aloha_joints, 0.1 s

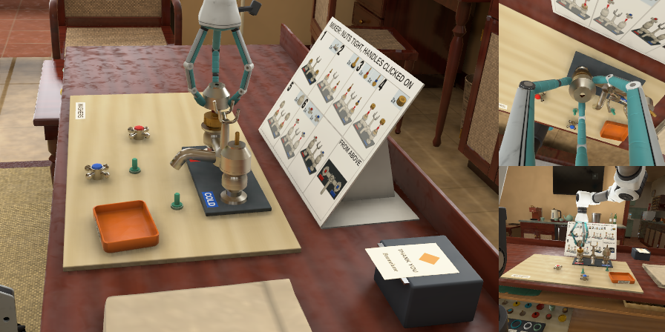R joints 70 31 -71 57 -109 87 -53, 663 -199 144, 0 0 -100, -23 -97 0, 48, tips 0 -29 199, 27 15 199, -27 16 199. Torso joints 435. Base. Camera 298 -1375 626, 31 83 -45, 94 -33 6
[1.225, 0.535, -1.243, 0.995, -1.905, 1.523, -0.925, 0.28, 0.000, -0.029, 0.199, 0.027, 0.015, 0.199, -0.027, 0.016, 0.199, 0.435, 0.000, 0.000, 0.000]

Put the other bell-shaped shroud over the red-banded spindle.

[1.211, 0.530, -1.247, 0.986, -1.912, 1.502, -0.925, 0.19, 0.000, -0.019, 0.197, 0.013, 0.007, 0.196, -0.013, 0.008, 0.195, 0.435, 0.000, 0.000, 0.000]
